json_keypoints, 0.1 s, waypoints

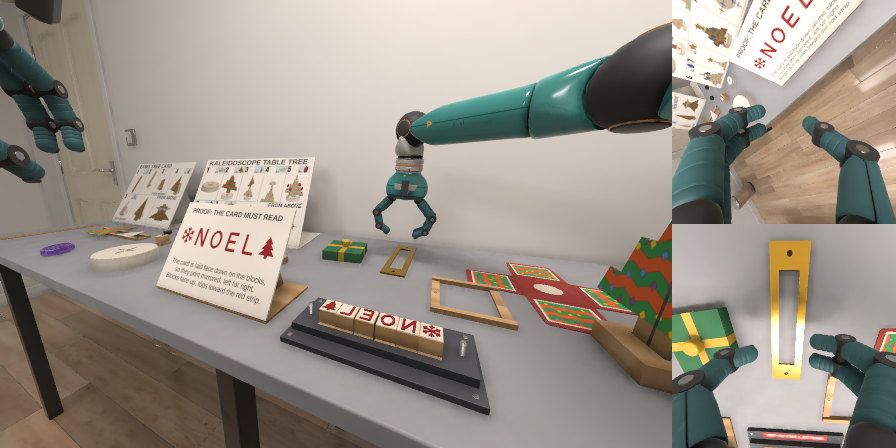R 670 -286 68, 9 1 -100, -56 -83 -6, 52, tips 0 -36 134, 12 33 132, -12 33 133. L 487 222 231, 55 -2 -84, -83 -13 -54, 40, tips 0 29 146, 12 -28 147, -12 -28 146. Base. Camera 190 -20 205, 96 -21 -21, -21 -98 0
{"right": {"points": [659.3, -287.3, 187.8, 690.4, -256.7, 70.4, 650.1, -316.0, 66.2], "thumb": [0.0, -35.7, 134.0], "index": [11.5, 33.2, 132.1], "middle": [-11.5, 33.3, 132.6]}, "left": {"points": [421.2, 224.8, 331.4, 461.5, 218.0, 214.6, 511.8, 225.7, 247.1], "thumb": [0.0, 29.5, 145.6], "index": [11.5, -28.3, 146.7], "middle": [-11.5, -27.7, 146.4]}, "base": [0.0, 0.0, 0.000]}

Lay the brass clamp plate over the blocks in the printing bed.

{"right": {"points": [678.5, -294.4, 175.0, 702.1, -266.2, 55.4, 658.6, -322.1, 54.6], "thumb": [0.0, -34.3, 131.8], "index": [11.5, 33.7, 132.1], "middle": [-11.5, 34.0, 132.7]}, "left": {"points": [420.9, 224.7, 331.0, 460.9, 217.7, 214.0, 511.6, 225.5, 246.8], "thumb": [0.0, 29.3, 144.7], "index": [11.5, -28.6, 146.7], "middle": [-11.5, -28.4, 146.3]}, "base": [0.1, 0.1, 0.000]}
